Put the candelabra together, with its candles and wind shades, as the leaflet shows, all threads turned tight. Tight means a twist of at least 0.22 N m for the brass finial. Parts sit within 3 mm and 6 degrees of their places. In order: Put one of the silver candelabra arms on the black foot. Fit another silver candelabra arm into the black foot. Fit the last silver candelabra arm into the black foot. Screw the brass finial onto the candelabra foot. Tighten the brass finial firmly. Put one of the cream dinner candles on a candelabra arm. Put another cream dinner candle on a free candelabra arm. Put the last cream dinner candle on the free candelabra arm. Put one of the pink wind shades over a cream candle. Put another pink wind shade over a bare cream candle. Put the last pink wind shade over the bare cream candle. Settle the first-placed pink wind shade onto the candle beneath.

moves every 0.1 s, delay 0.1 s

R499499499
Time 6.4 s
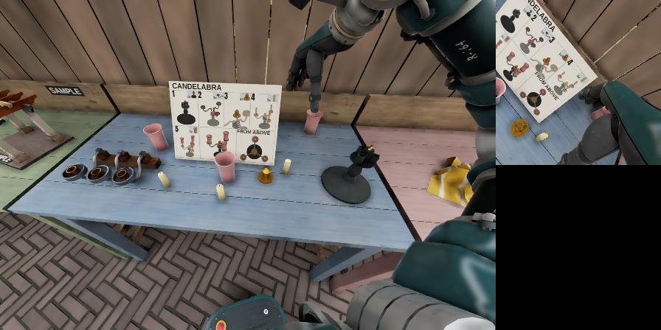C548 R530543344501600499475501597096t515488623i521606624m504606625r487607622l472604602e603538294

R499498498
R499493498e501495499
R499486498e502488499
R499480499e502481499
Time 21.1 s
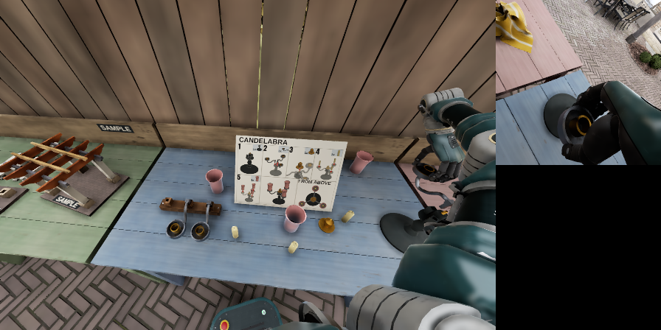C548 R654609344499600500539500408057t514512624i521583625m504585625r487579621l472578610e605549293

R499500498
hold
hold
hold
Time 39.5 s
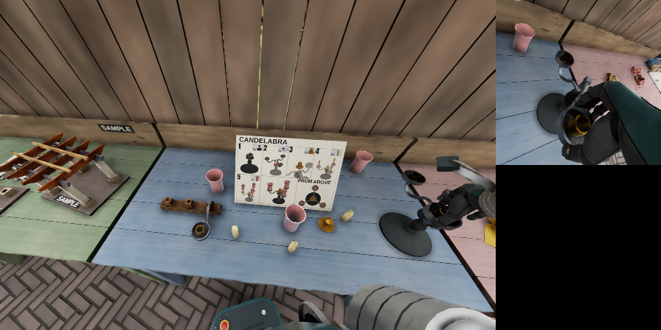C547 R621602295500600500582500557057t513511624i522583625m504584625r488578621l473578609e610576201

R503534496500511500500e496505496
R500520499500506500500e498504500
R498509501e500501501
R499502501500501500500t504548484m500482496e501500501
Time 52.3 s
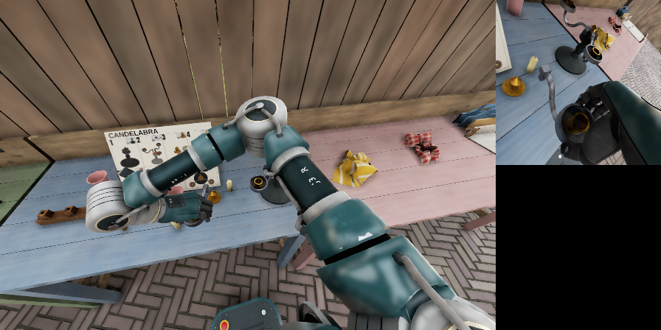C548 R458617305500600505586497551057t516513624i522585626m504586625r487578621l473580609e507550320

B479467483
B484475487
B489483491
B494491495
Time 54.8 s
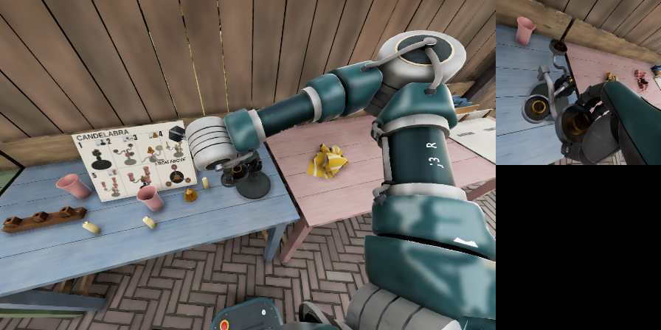C548 R494594330498600502539499592057t516513624i522585626m504586625r487578621l473580609e565526317

R552503535500473499500e578525457
R552506536500473499500e568528453
R551509536501474499500e555530454
R550515535501474499500e543530458
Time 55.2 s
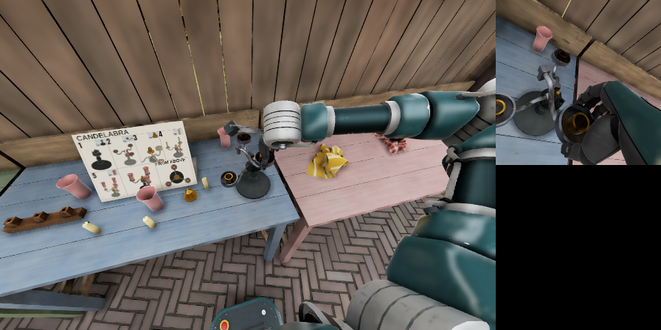C548 R515595345499600500500500600057t516513624i522585626m504586625r487578621l473580609e597536300

R548520534500475499500e532525465
R540525528500480499500
R529527520501485499500
R515524510501491499500
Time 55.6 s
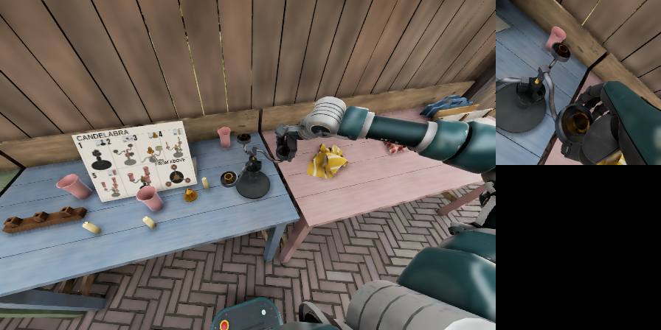C548 R536605360500600499464501593057t516513624i522585626m504586625r487578621l473580609e610547286

R506517503
R500508500
hold
hold
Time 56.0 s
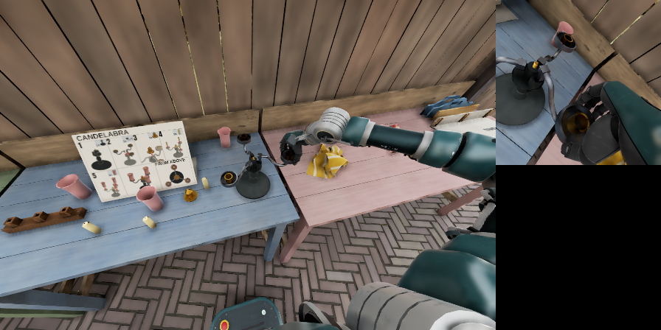C548 R539612362501600500459501591057t516513624i522585626m504586625r487578621l473580609e611549286

hold
hold
hold
R498498498500500501500t505546484i497470494
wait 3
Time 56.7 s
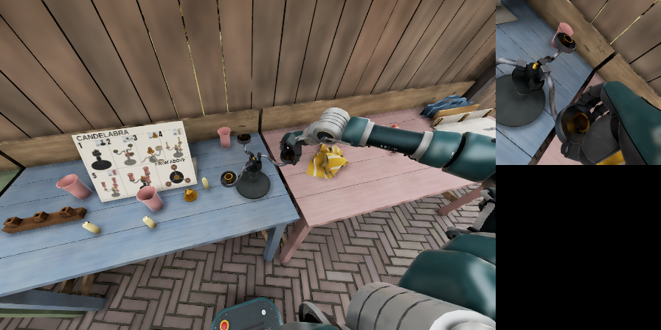C548 R539611362500600500459500591057t516513624i521586625m504586625r487578621l473580609e611549286

R499500498500500501500
R500502497498500503500
R502503496497501505500
R502503496498501505500
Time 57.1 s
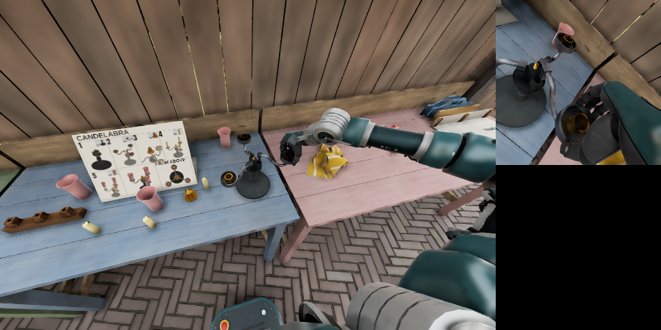C548 R539612362497600498459501591057t517513624i521586625m503585625r487578621l473580609e611549285

R500504497499500503500
R499505498t502546484
R498505499
R499505499
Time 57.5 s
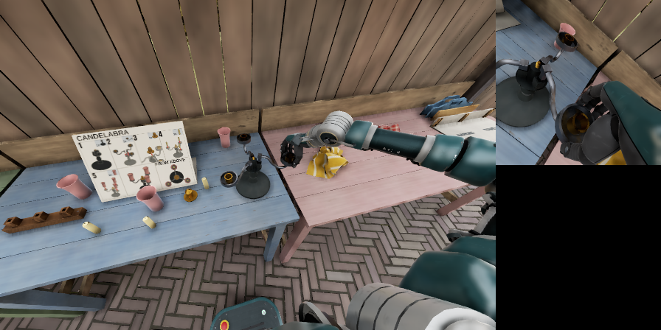C548 R539614361494600496459501591057t517513624i521585625m503585625r487578621l473580609e612550284

R499505498
R500505498
R499506498r501494499
R498506499
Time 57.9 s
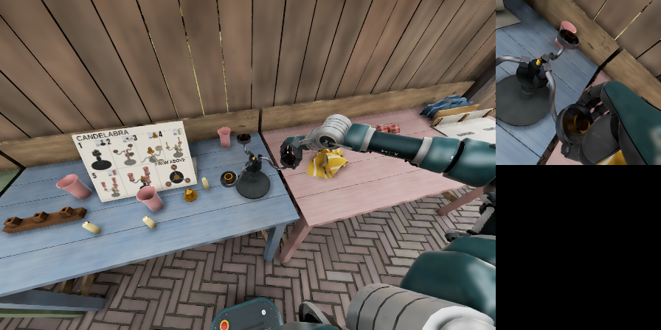C548 R539616361493600496459501591057t516513624i520585625m503586626r487578621l473580609e612551285

R499505499
R499504499
R499505498t503547484r500497500
R499504498
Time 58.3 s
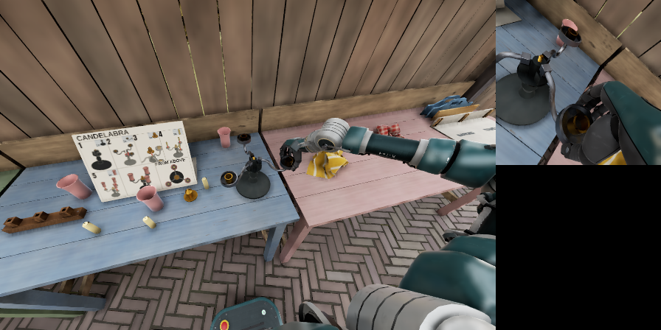C548 R539619361494600496459501591057t516513624i521585625m503585626r488577621l473580609e611551285

hold
R499499499
hold
Rt502545485i500472495m502483497r500498500
Rt500523496i500486499m501492499r500499500
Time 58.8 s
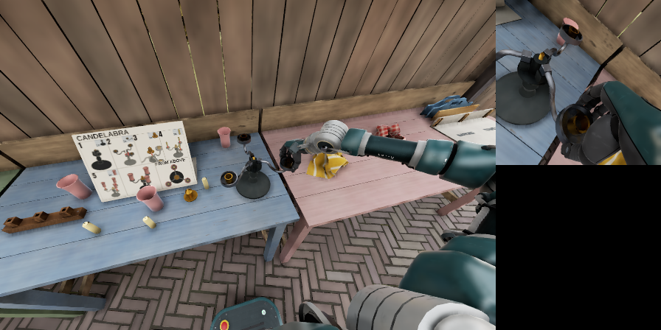C548 R539620361494600496459501591057t516513624i521585625m503585626r487577621l473580609e611551285

R499498499t501500500i499500500m499500500r501500500
Rt500499500i499501500m500501500r500501500l500501500
R499497498t500499500i499502500m500502500r500502500l500502500
Rt500499500i500502500m500502500r500503500l500503500
